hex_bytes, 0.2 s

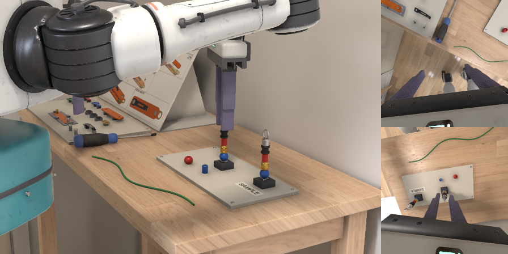R 69 343 1213, 0 100 0, -20 0 98, 29. L -287 321 1266, 0 100 0, 89 0 -45, 128. Base. Camera 448, 0 28 96, 100 0 0

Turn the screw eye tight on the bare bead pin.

8007FE8057FF80272EFFF800800800800800800000800800800
